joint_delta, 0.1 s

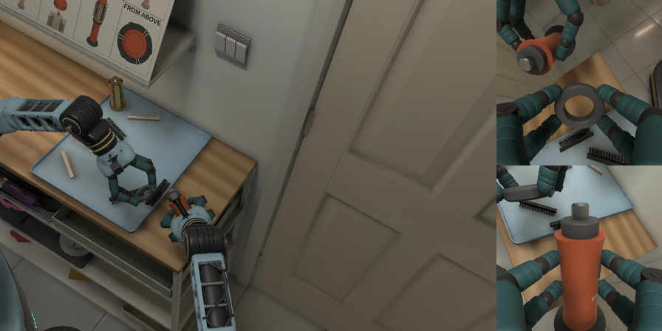R joints 99 36 -96 104 101 -43 59, 495 48 143, 21 67 -71, 96 1 29, 34, tips 19 -24 130, 19 26 131, -19 25 131, -19 -24 130. L joints 39 61 -24 131 -92 77 -131, 433 140 159, 32 -58 -75, -92 -2 -38, 34, tips 19 25 131, 19 -25 130, -19 -27 131, -19 27 131. Torso joints 589. Base. Camera 178 -460 1213, 40 42 -81, 84 -53 13

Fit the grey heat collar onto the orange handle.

R488507478533402573516485t500530486i500453470m500455471r500544473 L567434480440503512448485t499490498i501516495m501521494r501479494 B500500500
